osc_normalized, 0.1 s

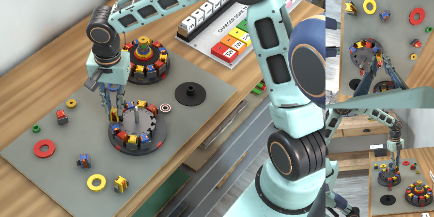R 511 72 110, -1 0 -100, 86 50 -1, 19. Base. Camera -117 623 1106, 41 -49 -77, -77 -64 0

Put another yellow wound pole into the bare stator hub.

[0.001, 0.000, -0.013, 0.000, 0.000, 0.000, 1.00, 0.000, 0.000, 0.000]
